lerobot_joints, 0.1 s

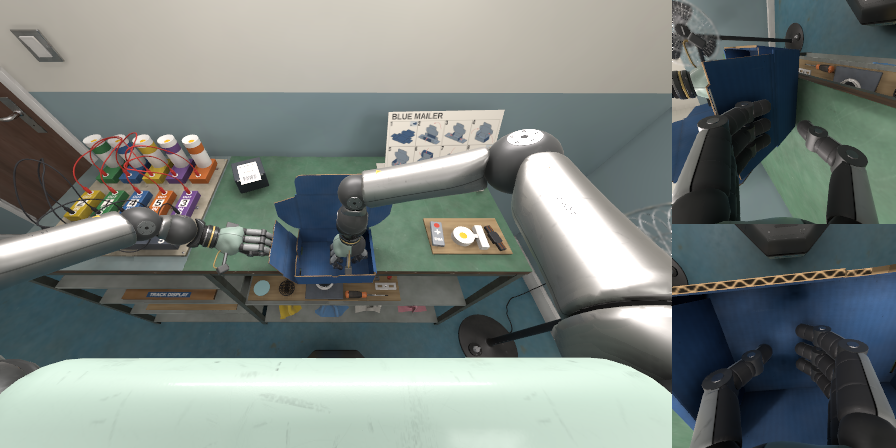R joints 86 15 -113 100 -66 -9 84, 453 -36 21, 3 1 -100, -1 100 1, 26, tips 0 -23 145, 23 22 146, 0 21 146, -23 21 146. L joints 63 72 -94 105 -30 29 33, 454 201 87, 7 -82 -57, 7 58 -82, 30, tips 0 25 145, 23 -23 146, 0 -23 146, -23 -23 146. Torso joints 784. Base. Head 0 54. Camera 125 2 681, 58 0 -81, 0 -100 0
{"right_j1.pos": 86.3, "right_j2.pos": 14.7, "right_j3.pos": -113.0, "right_j4.pos": 99.6, "right_j5.pos": -66.1, "right_j6.pos": -9.0, "right_j7.pos": 83.5, "right_grip.pos": 20, "right_thumb_x.pos": 0.0, "right_thumb_y.pos": -22.9, "right_thumb_z.pos": 144.9, "right_index_x.pos": 23.0, "right_index_y.pos": 22.0, "right_index_z.pos": 146.5, "right_middle_x.pos": 0.0, "right_middle_y.pos": 20.6, "right_middle_z.pos": 146.4, "right_ring_x.pos": -23.0, "right_ring_y.pos": 21.1, "right_ring_z.pos": 146.4, "left_j1.pos": 63.3, "left_j2.pos": 71.6, "left_j3.pos": -94.3, "left_j4.pos": 105.2, "left_j5.pos": -29.9, "left_j6.pos": 29.5, "left_j7.pos": 33.1, "left_grip.pos": 24, "left_thumb_x.pos": 0.0, "left_thumb_y.pos": 24.8, "left_thumb_z.pos": 144.8, "left_index_x.pos": 23.0, "left_index_y.pos": -23.4, "left_index_z.pos": 146.5, "left_middle_x.pos": 0.0, "left_middle_y.pos": -22.8, "left_middle_z.pos": 146.2, "left_ring_x.pos": -23.0, "left_ring_y.pos": -22.6, "left_ring_z.pos": 146.5, "t1.pos": 784.4, "forward.pos": 0.0, "left.pos": 0.0, "turn_left.pos": 0.0, "pan.pos": -0.1, "tilt.pos": 54.4}

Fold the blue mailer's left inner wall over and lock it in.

{"right_j1.pos": 85.5, "right_j2.pos": 14.5, "right_j3.pos": -113.9, "right_j4.pos": 99.2, "right_j5.pos": -65.5, "right_j6.pos": -10.4, "right_j7.pos": 83.6, "right_grip.pos": 22, "right_thumb_x.pos": 0.0, "right_thumb_y.pos": -24.9, "right_thumb_z.pos": 145.9, "right_index_x.pos": 23.0, "right_index_y.pos": 31.3, "right_index_z.pos": 149.6, "right_middle_x.pos": 0.0, "right_middle_y.pos": 20.7, "right_middle_z.pos": 146.3, "right_ring_x.pos": -23.0, "right_ring_y.pos": 21.2, "right_ring_z.pos": 146.4, "left_j1.pos": 64.4, "left_j2.pos": 69.2, "left_j3.pos": -92.5, "left_j4.pos": 109.7, "left_j5.pos": -31.5, "left_j6.pos": 22.9, "left_j7.pos": 37.5, "left_grip.pos": 25, "left_thumb_x.pos": 0.0, "left_thumb_y.pos": 25.2, "left_thumb_z.pos": 144.7, "left_index_x.pos": 23.0, "left_index_y.pos": -23.5, "left_index_z.pos": 146.4, "left_middle_x.pos": 0.0, "left_middle_y.pos": -22.7, "left_middle_z.pos": 146.2, "left_ring_x.pos": -23.0, "left_ring_y.pos": -24.8, "left_ring_z.pos": 146.6, "t1.pos": 783.5, "forward.pos": 0.2, "left.pos": 0.0, "turn_left.pos": 0.0, "pan.pos": -0.1, "tilt.pos": 54.4}
